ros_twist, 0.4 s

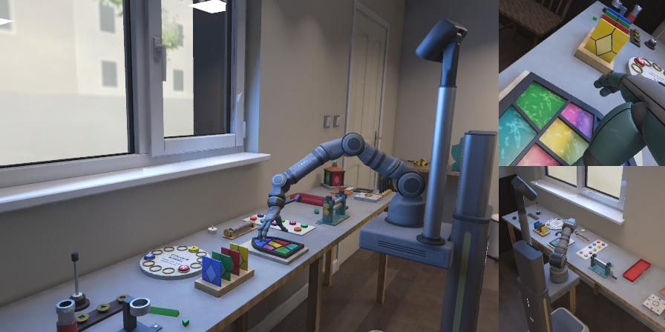R 410 394 53, -28 4 -96, 9 100 1, 81, tips 13 -31 90, 18 110 90, 4 110 92. Base. Camera -244 1458 524, 58 -80 -16, -80 -59 2

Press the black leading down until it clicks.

twist: {linear: {x: 0.001, y: -0.002, z: 0.010}, angular: {x: 0.02, y: -0.11, z: 0.18}}
gripper: {position: 0.081}
thumb: {thumb_x: -0.001, thumb_y: 0.026, thumb_z: 0.021}
index: {index_x: 0.000, index_y: -0.019, index_z: 0.015}
middle: {middle_x: 0.000, middle_y: -0.020, middle_z: 0.015}
cmd_vel: {linear: {x: 0.000, y: 0.000}, angular: {z: 0.000}}
